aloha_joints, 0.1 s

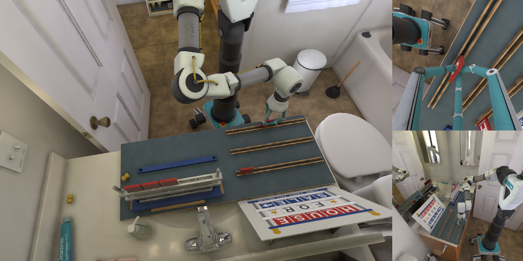R joints 62 29 -102 116 56 -80 109, 406 -18 67, 0 -1 -100, 96 -27 0, 3, tips 0 -10 198, 4 5 197, -4 5 197. Torso joints 534. Base. Camera 737 -507 945, -45 16 -88, 42 90 -5
[1.087, 0.512, -1.782, 2.028, 0.985, -1.392, 1.896, 0.02, 0.000, -0.010, 0.198, 0.004, 0.005, 0.197, -0.004, 0.005, 0.197, 0.534, 0.000, 0.000, 0.000]

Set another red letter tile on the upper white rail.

[1.109, 0.525, -1.763, 2.066, 1.011, -1.420, 1.905, 0.12, 0.000, 0.010, 0.189, -0.017, -0.011, 0.186, 0.015, -0.010, 0.186, 0.534, 0.000, 0.000, 0.000]
